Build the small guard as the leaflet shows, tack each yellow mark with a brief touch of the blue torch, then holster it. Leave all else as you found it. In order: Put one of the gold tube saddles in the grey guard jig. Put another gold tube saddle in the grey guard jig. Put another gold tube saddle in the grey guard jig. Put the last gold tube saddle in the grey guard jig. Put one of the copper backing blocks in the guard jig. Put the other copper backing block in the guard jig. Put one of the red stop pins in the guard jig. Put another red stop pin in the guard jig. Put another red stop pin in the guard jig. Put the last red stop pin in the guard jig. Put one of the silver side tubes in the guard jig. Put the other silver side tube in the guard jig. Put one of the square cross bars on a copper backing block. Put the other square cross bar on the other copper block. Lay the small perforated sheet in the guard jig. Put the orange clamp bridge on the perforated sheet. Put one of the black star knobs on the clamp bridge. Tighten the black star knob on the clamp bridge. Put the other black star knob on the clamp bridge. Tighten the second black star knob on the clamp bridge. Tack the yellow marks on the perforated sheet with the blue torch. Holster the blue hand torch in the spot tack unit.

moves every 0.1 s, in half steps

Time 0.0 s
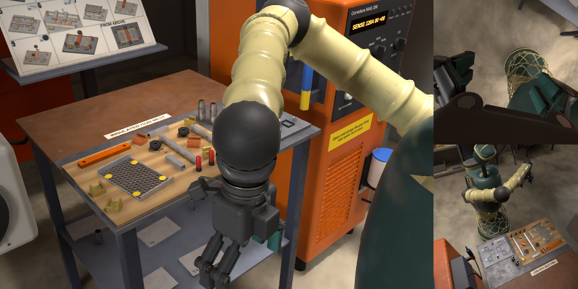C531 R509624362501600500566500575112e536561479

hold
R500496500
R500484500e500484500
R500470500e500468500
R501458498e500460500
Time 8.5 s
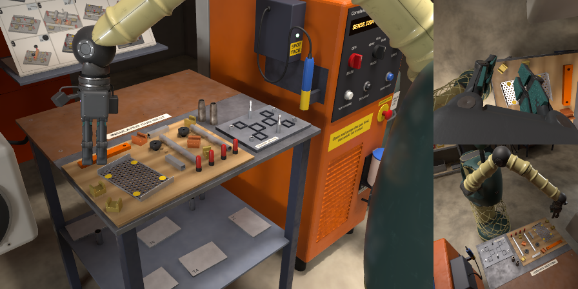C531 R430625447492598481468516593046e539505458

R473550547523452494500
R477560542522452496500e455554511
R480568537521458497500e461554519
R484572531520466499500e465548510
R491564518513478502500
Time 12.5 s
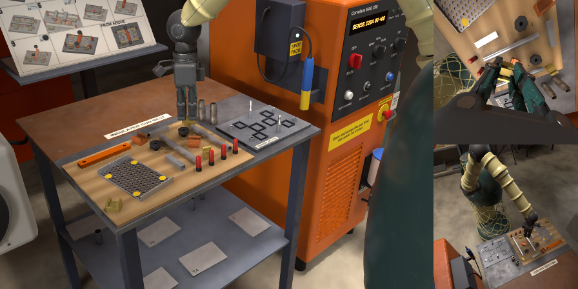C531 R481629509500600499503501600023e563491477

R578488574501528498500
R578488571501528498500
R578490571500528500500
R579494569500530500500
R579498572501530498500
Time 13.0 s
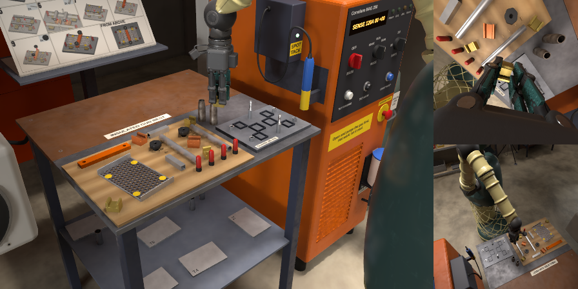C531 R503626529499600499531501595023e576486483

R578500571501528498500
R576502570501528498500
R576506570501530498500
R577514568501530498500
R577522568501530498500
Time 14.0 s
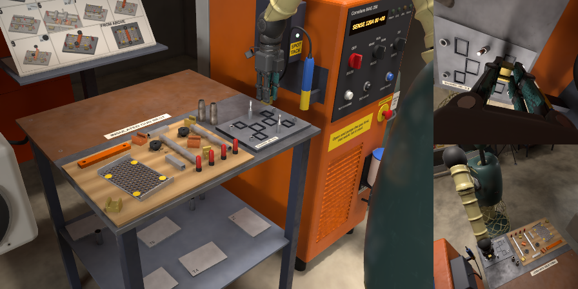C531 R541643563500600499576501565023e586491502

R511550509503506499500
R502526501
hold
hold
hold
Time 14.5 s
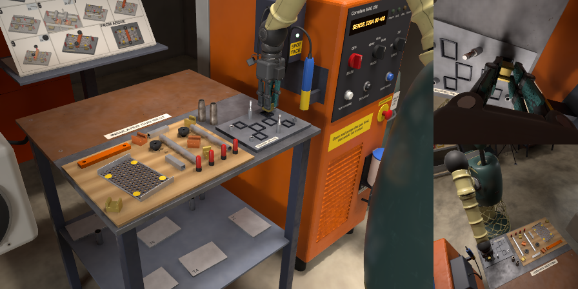C531 R542648564500600500577500564023e583494506

hold
hold
R498498499
hold
hold
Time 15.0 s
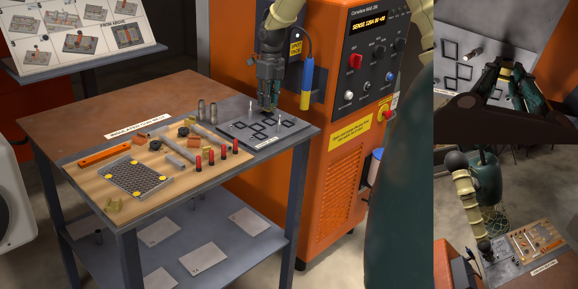C531 R541648564500600500576500564023e583494506

hold
R498506499
R497514498
R497516498
R498512499499500502500
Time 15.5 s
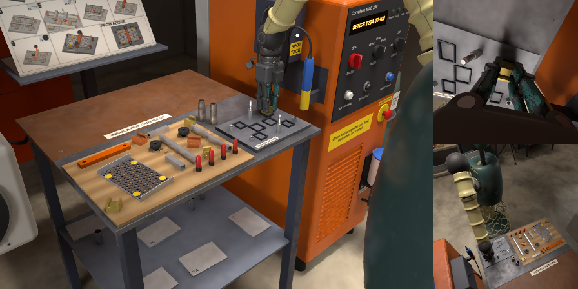C531 R541651564500600500576500564023e582495507

R501510498
R501512498
R498512499
hold
hold
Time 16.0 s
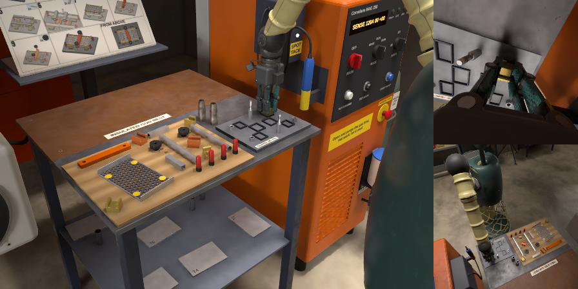C531 R541653564499600500577500564023e582497508

R498502499500500500514
R498500499500500500510
hold
hold
hold
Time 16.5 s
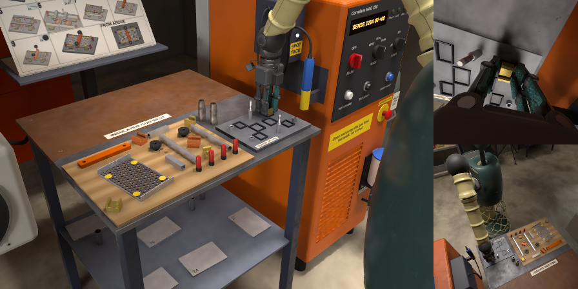C531 R541653564500600500577500564033e581497508

hold
hold
R500476500
R497450498500502500512
R483428493500512500500
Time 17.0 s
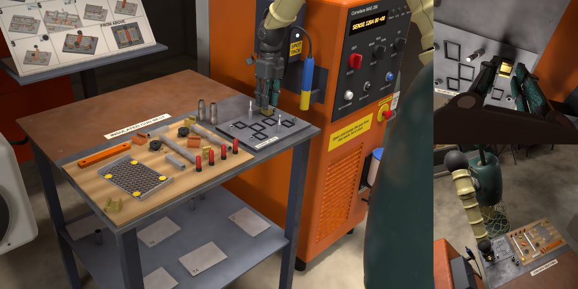C531 R540646564499600500578501563038e583494505

R464422488500526500500
R443432484500536500500
R431450481498540499500
R424466481498542499500
R421478481500544500500
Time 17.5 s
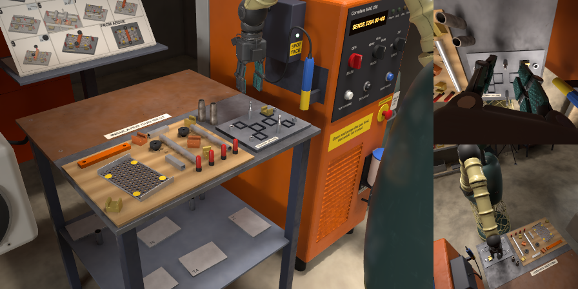C531 R523631559500600500595500531045e573489488

R420486480500544500500
R419492477500542500500
R416500478500542500500
R418506479499544502500
R418510479499544502500
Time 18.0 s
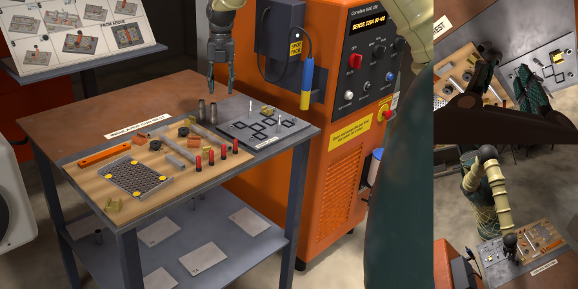C531 R500630553500600500599500489045e554497475

R421516478500542500500
R423526478500542500500
R427534480499542502500
R436540484499538502500e457542496
R447546489502534501500e469538506
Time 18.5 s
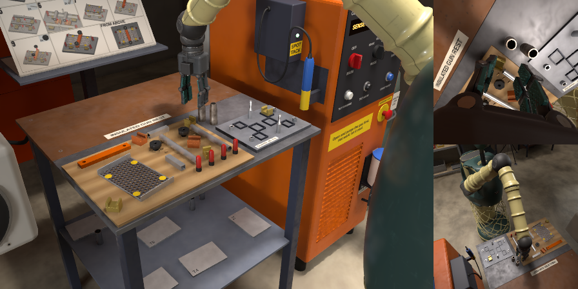C531 R480639548500600499588499452045e537510468

R468544493502524501500e476532508
R486536496500512500500e482522505
R494518498e492510504
Re499502502
hold
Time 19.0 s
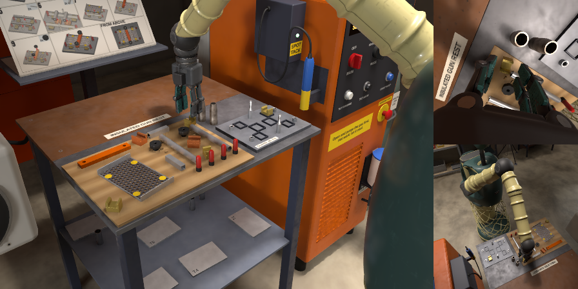C531 R477646547500600500583499444045e532516470

hold
R501500498
hold
hold
R503500499
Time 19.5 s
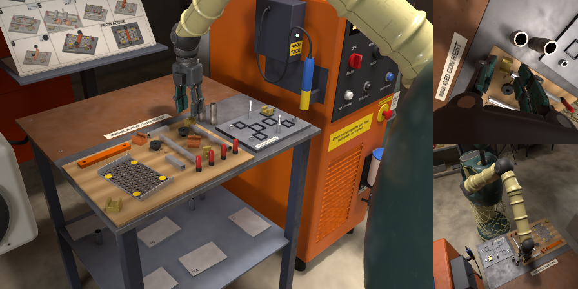C531 R477646547500600500583500445045e533515470

hold
hold
hold
R498508499
R498518499
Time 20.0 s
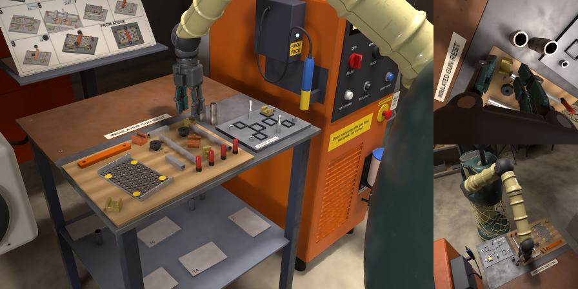C531 R477647547500600500583499445045e533516470

R500524500
R500524500501498503490
R500518500
R500512500500500500500
hold
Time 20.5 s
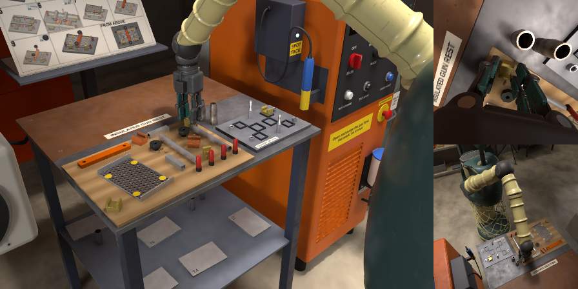C531 R477652547500600500584500445035e531518472

hold
R502498501500500500464
hold
hold
hold
